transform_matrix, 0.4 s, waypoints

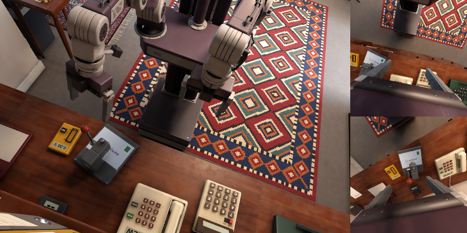R 573 -177 329, 25 -7 -97, 24 97 -1, 110. L 452 128 349, 0 0 -100, 0 100 0, 110. Camera 822 94 948, -45 -4 -89, -33 94 13
right matrix: -0.937 0.242 0.252 0.573 0.232 0.970 -0.068 -0.177 -0.261 -0.005 -0.965 0.329; gripper: 0.110
left matrix: -1.000 0.001 -0.002 0.452 0.001 1.000 0.000 0.128 0.002 0.000 -1.000 0.349; gripper: 0.110

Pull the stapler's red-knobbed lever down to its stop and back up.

done
